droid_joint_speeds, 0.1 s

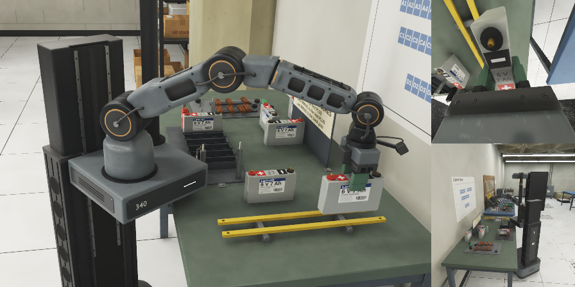R joints -30 53 53 0 75 -27, 588 299 199, 0 -1 -100, 84 -54 0, 34. Torso joints 578. Base. Camera 1029 -629 739, -64 64 -42, 70 72 4

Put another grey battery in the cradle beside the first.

[0.00, -0.01, 0.02, 0.00, -0.01, 0.00, 1.00, 0.000, -0.207, 0.000, 0.00]
